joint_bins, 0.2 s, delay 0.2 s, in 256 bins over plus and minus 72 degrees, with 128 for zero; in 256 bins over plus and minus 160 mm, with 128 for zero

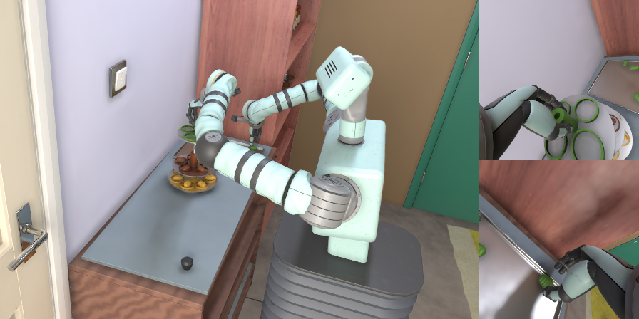R joints 43 93 -58 105 89 -103 160, 404 -549 52, 0 0 -100, -8 -100 0, 35, tips 13 15 105, 17 64 105, 3 63 105. L joints 103 12 -60 72 88 -96 92, 523 -180 263, -5 -10 -99, -94 34 1, 18, tips 13 -22 105, 18 -52 106, 4 -53 105. Torso joints 223. Base. Camera 94 1142 948, 18 -85 -50, -95 -27 12

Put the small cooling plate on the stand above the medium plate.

128 128 128 128 128 128 128 113 128 128 128 128 128 128 128 128 128 128 125 129 122 126 132 122 11 128 128 128 128 128 128 128 128 128 128 128 128 128
